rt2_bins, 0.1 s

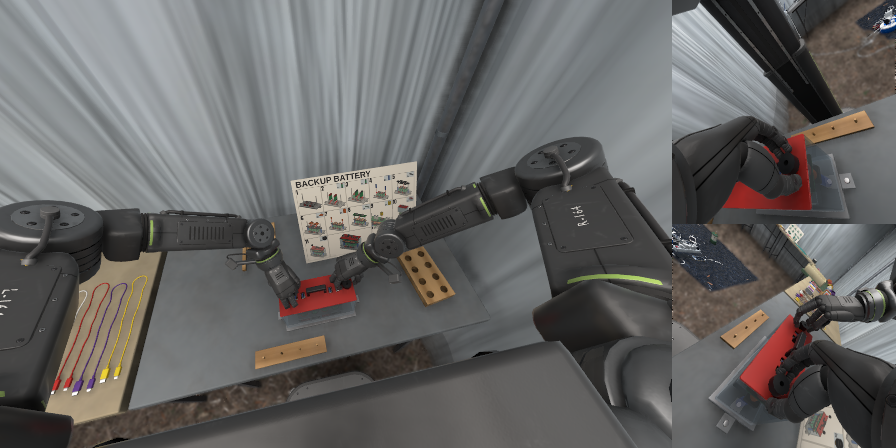R 377 -95 142, 1 -1 -100, -2 100 -1, 28, tips 14 19 104, 20 60 106, 5 59 104, -9 35 50, -18 34 45. L 370 77 143, 0 1 -100, 89 46 1, 29, tips 13 -19 104, 20 -60 105, 5 -60 105, -8 -34 52, -18 -33 47. Base. Camera 128 -14 754, 59 -12 -80, -19 -98 0

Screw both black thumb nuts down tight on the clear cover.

0 128 128 128 129 128 164 163 128 128 128 128 128 128 128 128 128 128 128 128 128 128 128 128 128 128 128 127 163 164 128 128 128 128 128 128 129 128 129 128 128 128 128 128 128 128 128 128
